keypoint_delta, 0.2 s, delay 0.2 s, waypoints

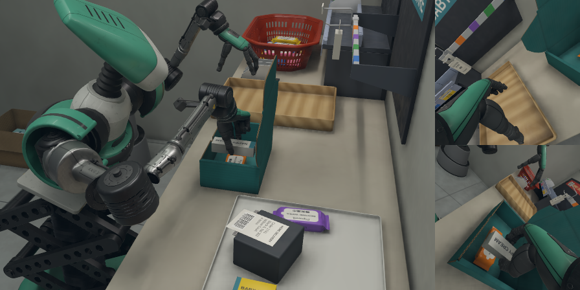R 41 634 1102, 18 98 -3, 24 -2 97, 31, tips 15 24 124, 23 70 125, 7 70 125, -10 42 56, -22 42 51. L 63 568 1498, 0 100 0, -97 0 24, 96, tips 15 12 123, 21 -106 124, 4 -106 125, -13 -107 122, -28 -104 102. Base. Camera 1521, 0 50 87, 100 0 0

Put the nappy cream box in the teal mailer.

R498552500503499514496499486t500510498i500495499m500495499r500501500l500500500 L500500500 B499499500
